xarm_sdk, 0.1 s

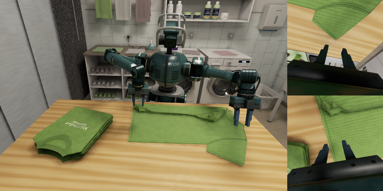R 479 -116 132, -12 -3 -99, -21 98 0, 40. L 598 395 175, 30 6 -95, -20 98 0, 40. Base. Camera 1283 101 621, -86 -20 -46, -23 97 2
right.set_servo_cartesian([478.9, -116.1, 131.5, 180.0, -7.0, -167.7])
right.set_gripper_position(313)
left.set_servo_cartesian([598.2, 395.0, 175.0, -180.0, 17.8, -168.5])
left.set_gripper_position(307)
base.move(0.0, 0.0, 0.0)

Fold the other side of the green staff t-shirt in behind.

right.set_servo_cartesian([511.6, -113.1, 127.6, 179.8, -3.1, -167.7])
right.set_gripper_position(290)
left.set_servo_cartesian([606.6, 396.6, 154.0, -179.9, 17.9, -168.5])
base.move(-0.1, 0.0, 0.0)
